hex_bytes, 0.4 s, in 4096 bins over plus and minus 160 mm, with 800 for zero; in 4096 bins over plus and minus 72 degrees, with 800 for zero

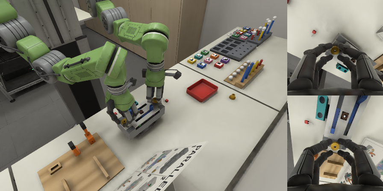R -98 474 368, 0 100 0, 86 0 -50, 12, tips 18 -14 146, 18 14 147, -18 14 147, -18 -14 147. L 24 472 474, 0 100 0, -23 0 -97, 12, tips 18 14 147, 18 -14 147, -18 -14 146, -18 14 146. Base. Camera 582, -4 69 72, 100 6 0

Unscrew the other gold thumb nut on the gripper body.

7FD8078727F8805A3DE6E8008008008008008008008008008008008007FA7F78828007F8A09E72800800800800800800800800800800800800800800800
